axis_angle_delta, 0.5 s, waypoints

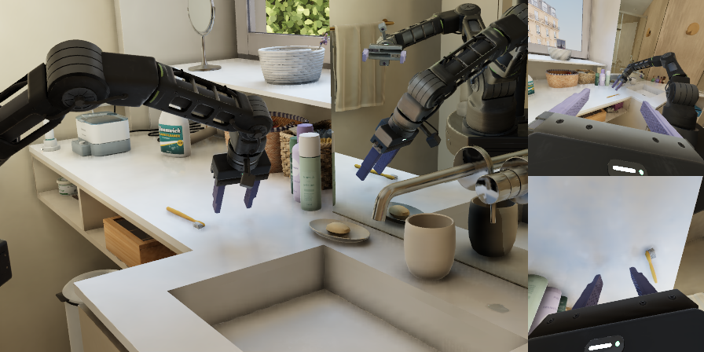R 384 -611 38, 49 32 -81, -54 84 0, 60. L 384 57 238, 2 -100 -7, -100 -1 -7, 110. Camera -971 -989 490, 94 21 -27, 21 -98 -4

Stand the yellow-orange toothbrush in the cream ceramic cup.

right position: -2.1 7.6 0.4; rotation: 0.07 -0.08 0.99 3.1
left position: 0.0 0.0 0.0
